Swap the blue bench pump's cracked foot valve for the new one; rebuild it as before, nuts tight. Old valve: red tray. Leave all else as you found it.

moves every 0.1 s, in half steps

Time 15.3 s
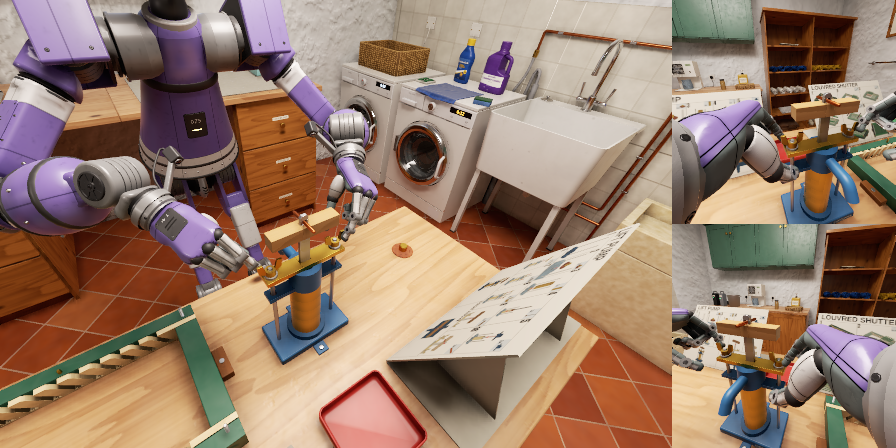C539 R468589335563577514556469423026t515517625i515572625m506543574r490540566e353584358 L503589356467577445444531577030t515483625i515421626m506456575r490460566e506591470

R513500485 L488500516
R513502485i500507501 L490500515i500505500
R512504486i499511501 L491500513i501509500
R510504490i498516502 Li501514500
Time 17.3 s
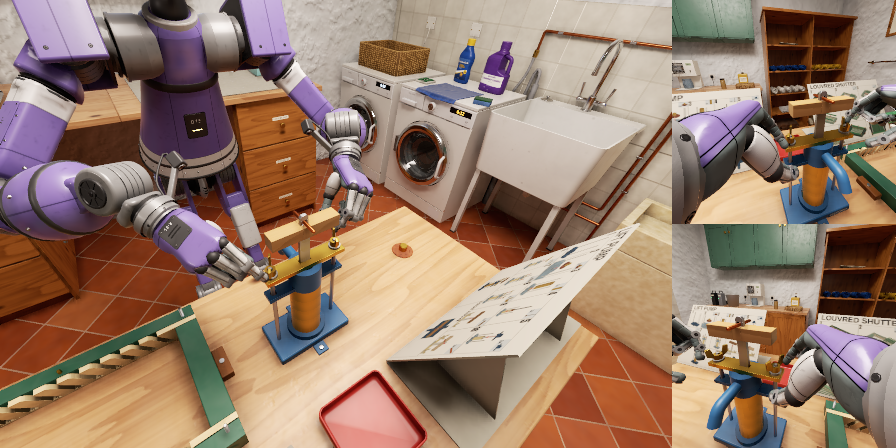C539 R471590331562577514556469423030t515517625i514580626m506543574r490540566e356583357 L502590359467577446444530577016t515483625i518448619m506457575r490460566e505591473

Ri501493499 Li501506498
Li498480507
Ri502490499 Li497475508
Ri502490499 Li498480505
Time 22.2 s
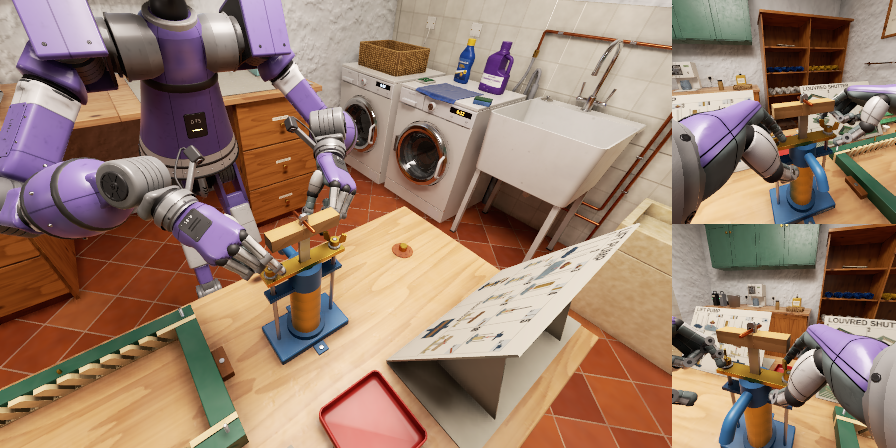C539 R477588334562577514556469423030t515517624i515580625m506543574r490540566e363584356 L494588357467577445444531577027t515483625i516426625m506457575r490460566e503594470

Ri501495500
Ri501495500
Ri501495500 Li499496500
Ri501495500
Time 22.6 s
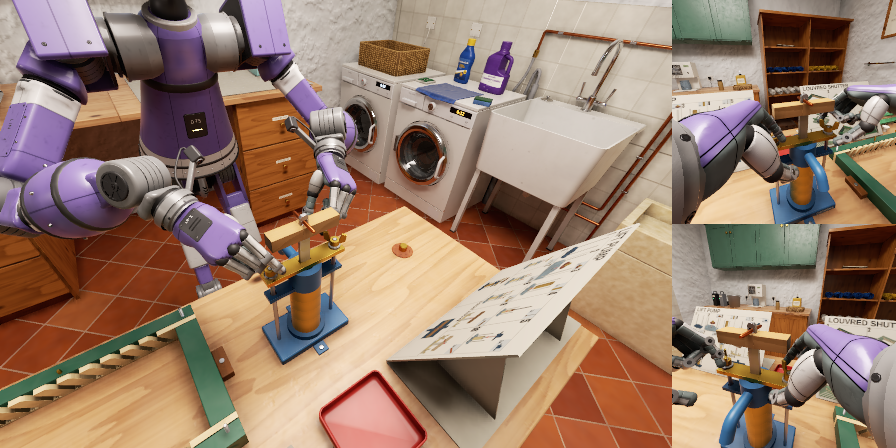C539 R477588334562577514556469423029t515517624i515578625m506543574r490540566e363584356 L494588358467577445444531577027t515483625i515426625m506457575r490460566e503594470

Ri501495500
Li499495501
Ri501495500
hold
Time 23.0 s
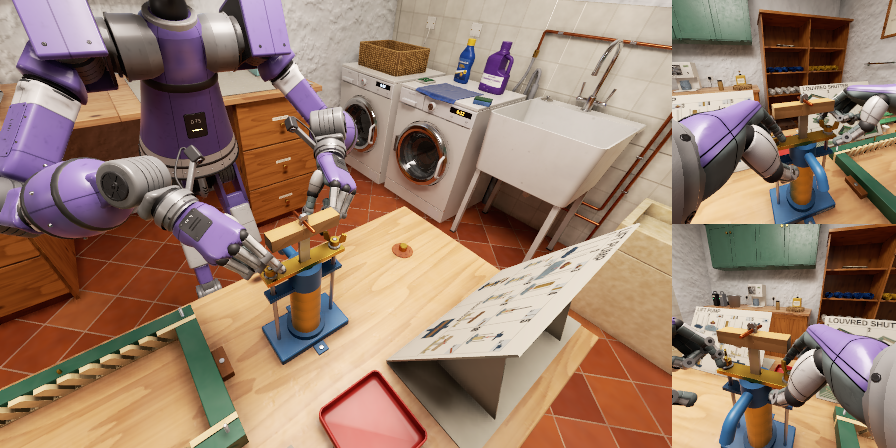C539 R477588334562577514556469423029t515517624i515577626m506543574r490540566e363584356 L494588358467577445444531577027t515483625i515425626m506457575r490460566e503594470

Li499495500
Ri500495499
R497498500 L504498501i499494500
R482484497i500495499 L521482505i499494500
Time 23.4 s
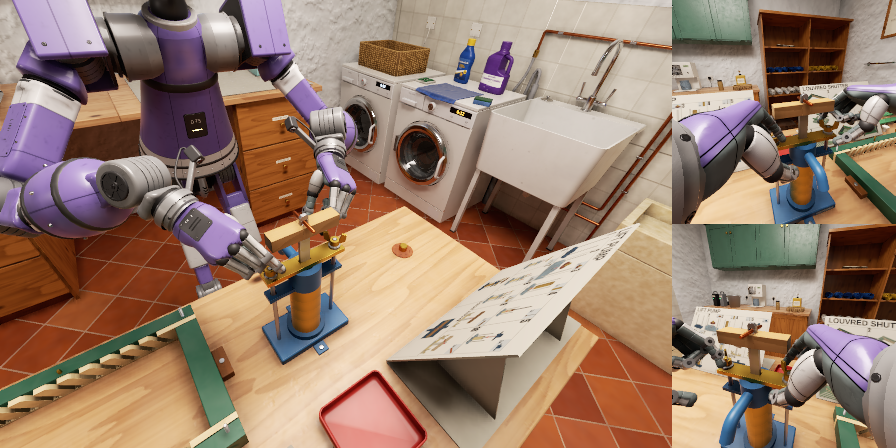C539 R477588334562577515556469423028t515517625i515576626m506543574r490540566e363584356 L494588358467577445444531577027t515483625i515425626m506457575r490460566e503594470

R468470497 L538468502
R463474518 L540474482i500497500
R468494538i500502500 L533494460i501502500
R485516541i500503501 L514516456i501504500
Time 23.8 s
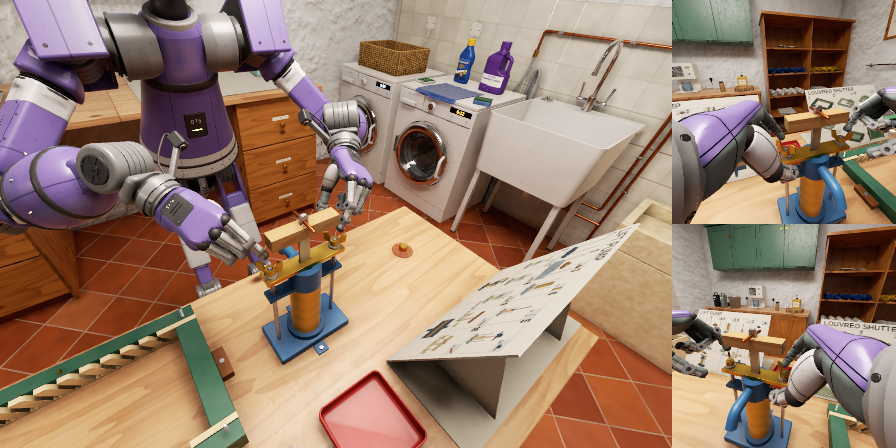C539 R471584336562577514556469423026t515517625i515572625m506543574r490540566e357583357 L501584356467577445444531577030t515483625i515420626m506457575r490460566e506590467

R500530524i500503501 L500528473
R496526499e487500505 L505524503
R484510474 L516510529
R489500457 L510500541
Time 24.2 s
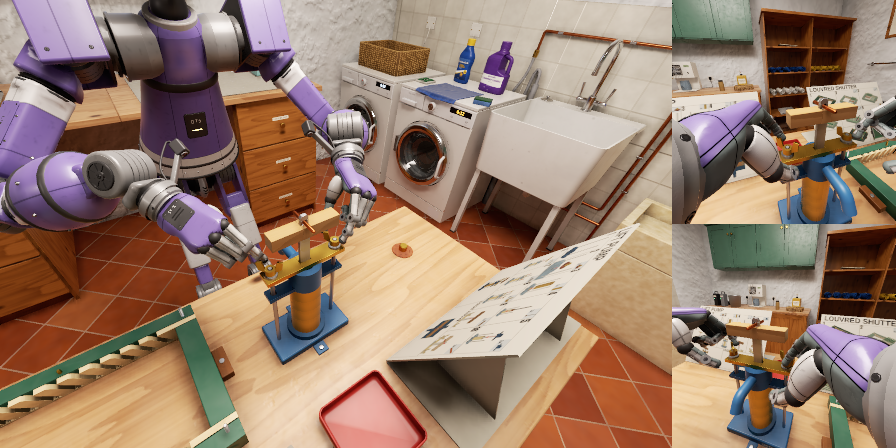C539 R469588338562577515556469423028t515517625i516575626m506543574r490540566e354583358 L503588354467577445444531577029t515483625i516422626m506457575r490460566e506591467

R502500455 L496500544
R524500463i499503499 L476500537
R538500478i498505500 L461500524i500506499
R542500500i498508500 L457500499i500507499
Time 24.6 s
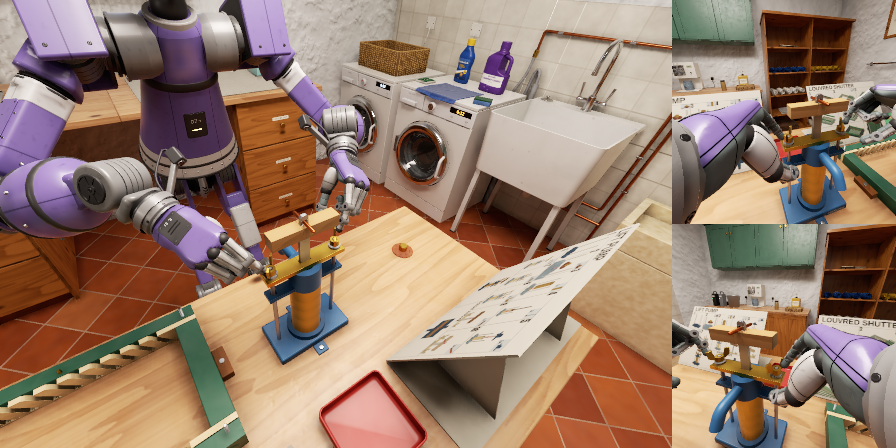C539 R472588331562577515556469423025t515517625i516570624m506543574r490540566e357582356 L499588361467577445444531577030t515483625i515420626m506457575r490460566e505592474

R533498519i498510501 L465498480
R507482517 L494484481i501506500
R479468509i500503500 L525470493
R465472522i501500500 L538472481
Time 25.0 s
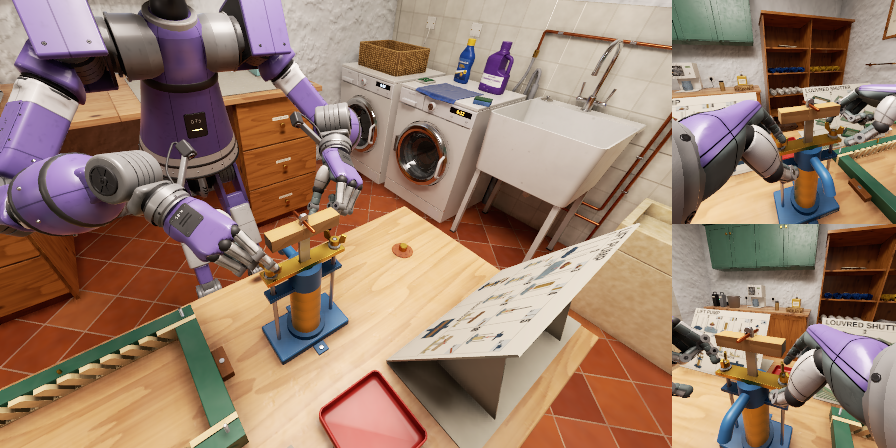C539 R474584333563577514556469423030t515517625i514580625m506543574r490540566e360582355 L498585358467577445444531577027t515483625i515427625m506457575r490460566e505592470

R468494541i501497500 L533492460i500498500
R487518540 L514516456i500497500
R501530523i501497500 L500530473
R497524498 L505524503
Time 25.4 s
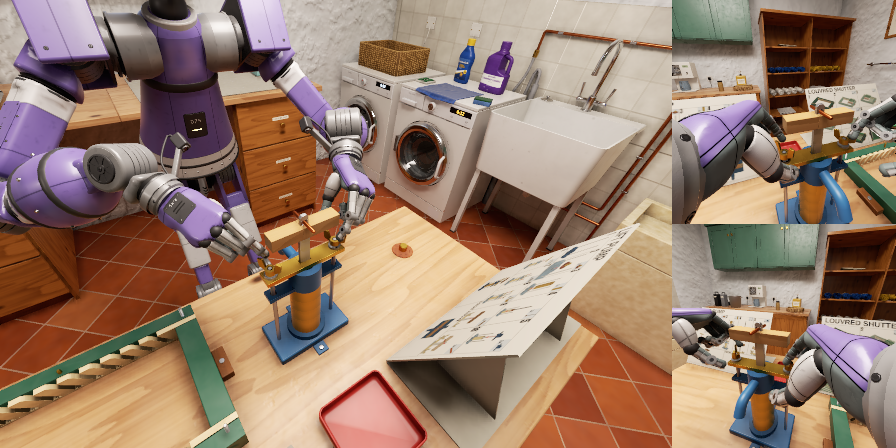C539 R470587340562577514556469423029t515517624i515577625m506543574r490540566e356585358 L502587351467577445444531577028t515483625i515425625m506457575r490460566e505591464

R484508474 L516508529i500499500
R487502459 L511500543
R501502454e500480483 L498500545
R522502462i498502500 L476500537
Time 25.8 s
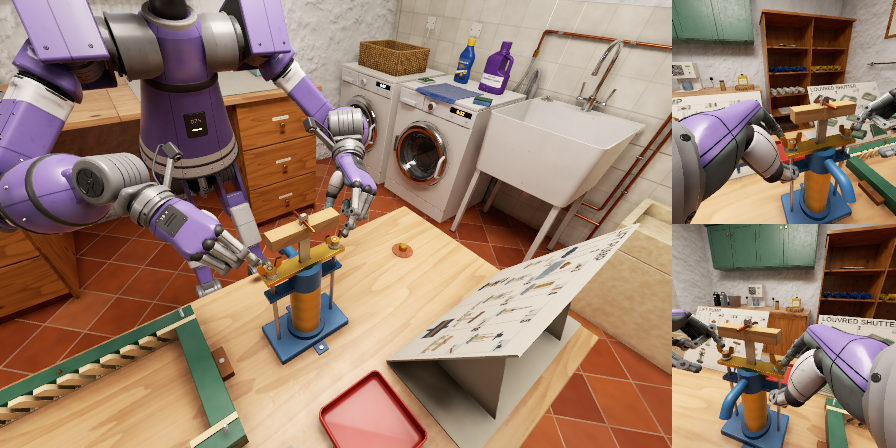C539 R469588334562577515556469423027t515517624i516573625m506543574r490540566e354582357 L503588358467577445444531577030t515483625i515420625m506457575r490460566e506591472

R537500475 L460500525i500505500
R542500500i498506501 L457500499i500507500
R534496517i499508501 L466498478
R507482515i500506501 L496484482i501507500
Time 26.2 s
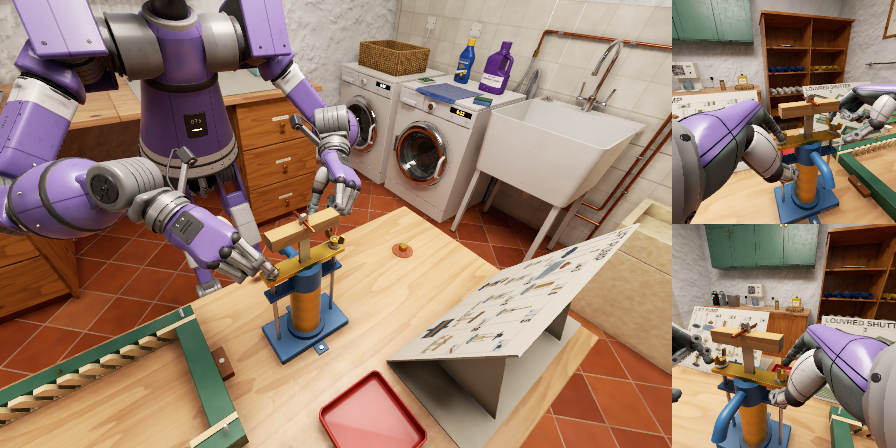C539 R476588332562577514556469423028t515517625i514577625m506543574r490540566e361583356 L496588359467577445444531577028t515483625i514424625m506457575r490460566e503593472

R479468509 L525470493
R465472522i501500500 L538474481i501501500
R468494541i501497500 L532492459i500498500
R485518541 L516516457i500497500
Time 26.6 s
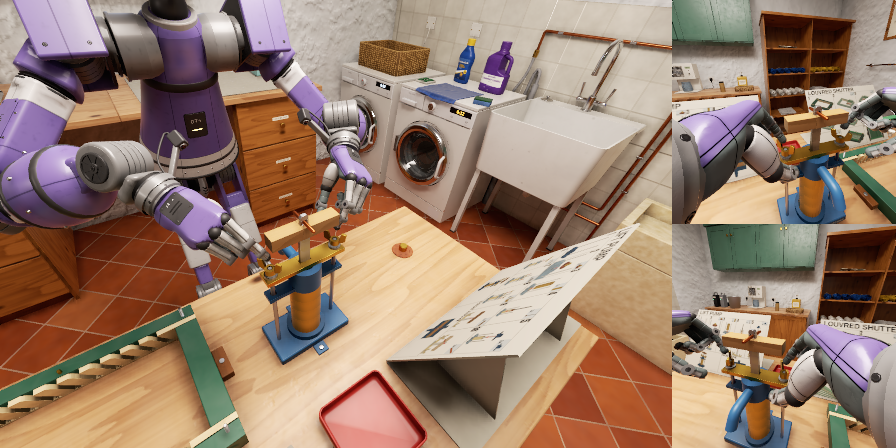C539 R471583337562577514556469423029t515517624i515579626m506543574r490540566e356582356 L501584354467577445444531577027t515483625i515427625m506457575r490460566e506590466

R500530524 L502530472
R497524498 L505524503i500498500
R484510474 L515510528
R487502459i500499499 L511500543
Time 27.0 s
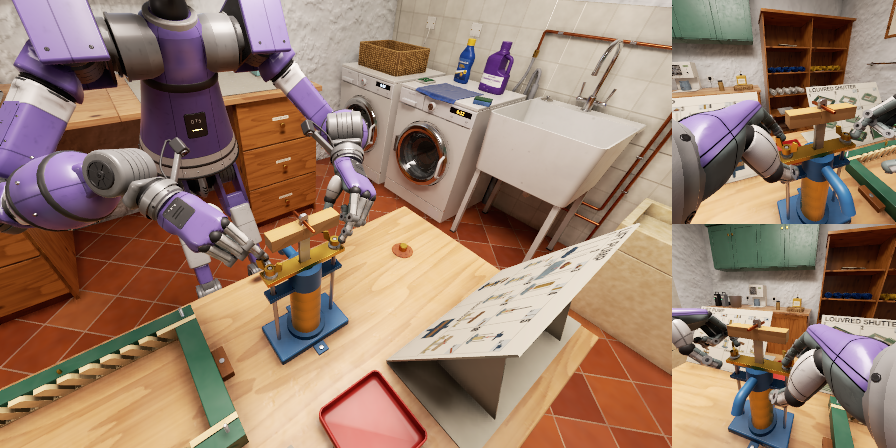C539 R469588338562577515556469423028t515517624i516576626m506543574r490540566e354584358 L503588354467577445444531577029t515483625i516422626m506457575r490460566e505591467

R502502455 L498500545
R522500462 L476500537i500504500e499500536
R537500475i498504500 L461500524i500506500
R540500499i498507501 L457500499
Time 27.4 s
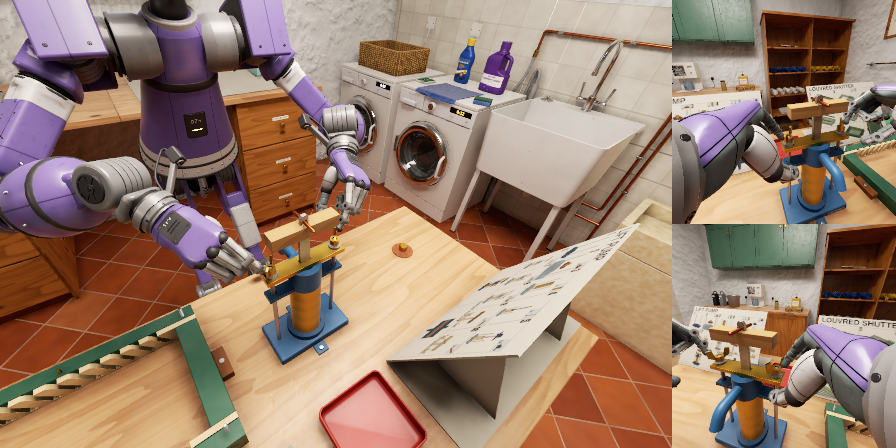C539 R472588331562577515556469423025t515517625i516570624m506543574r490540566e357582356 L500588361468577445444531577030t515483625i515420626m506457575r490460566e505591474

R538500519i498509501 L462502478i501507499
R525498520i500507501 L475500477i501506499
hold
Li500499500
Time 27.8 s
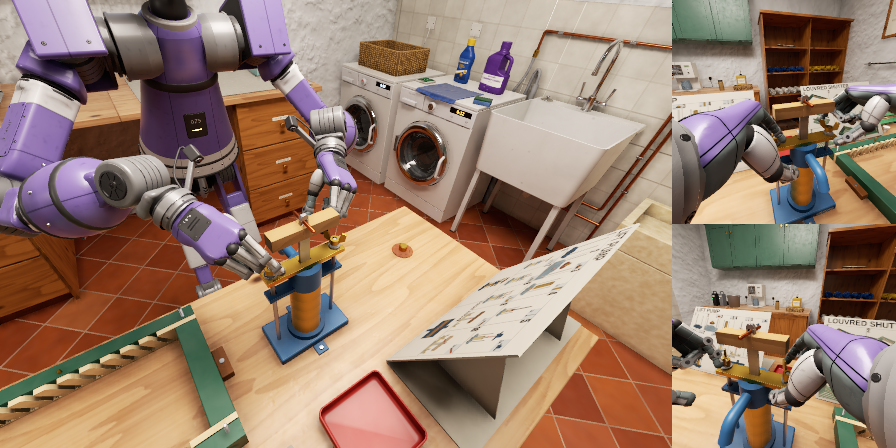C539 R477588333562577514556469423030t515517625i514581626m506543574r490540566e363584356 L494588358467577445444531577027t515483625i515427625m506457575r490460566e503594470

Ri501498500 L500500500i500498501
R499498502i501497500 L504498501i500497501
R484484498i501496500e483484490 L519484504
R468470500i501495500 L537470504i500496500
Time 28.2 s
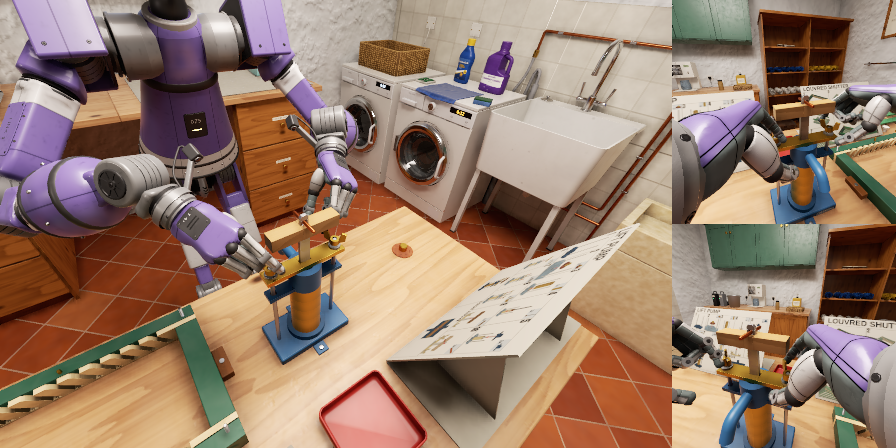C539 R476587333562577515556469423030t515517624i514580626m506543574r490540566e362583356 L495587358467577445444531577026t515483625i516427625m506457575r490460566e503593470

R463472518i501495500 L542472483i499495500
R469494540 L532494459i500499500
R485518541i500499500 L514516456
R499530526 L502530472i500501500
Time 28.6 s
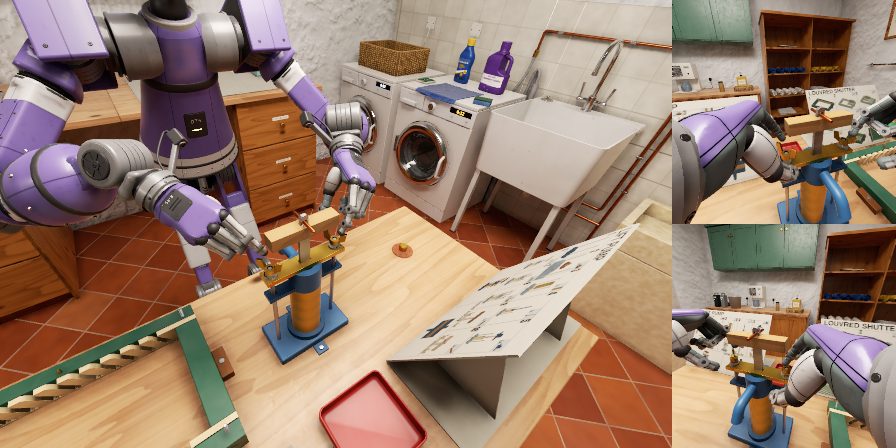C539 R470584339562577514556469423028t515517624i515576626m506543574r490540566e355583357 L502585352467577445444531577028t515483625i515423626m506457575r490460566e506590465

R497524498 L505524503
R485510472 L515510528
R489500457 L510500541
R502502455i499502500 L498500545
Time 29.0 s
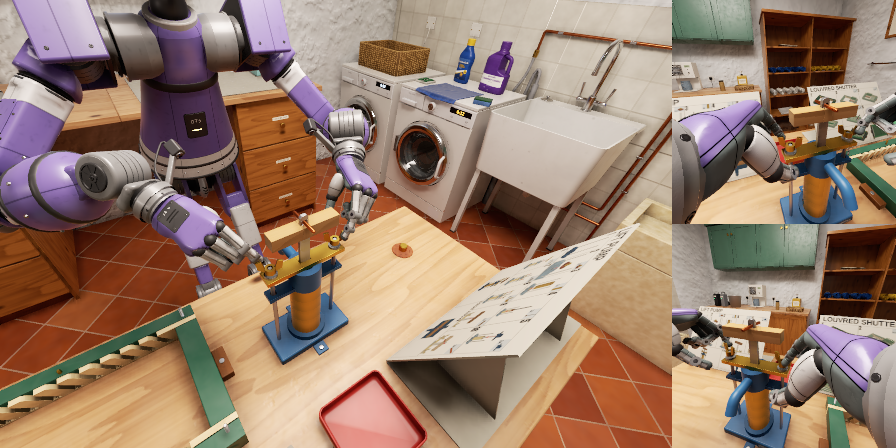C539 R469587336562577515556469423027t515517625i516574626m506543574r490540566e353582357 L503588356467577445444531577030t515483625i515421626m506457575r490460566e506591469

R524502463 L476500537i500504500
R536500477i499504500 L461500524
R540500499i499507500 L457500499i500507499
R533496519i499509501 L466498478
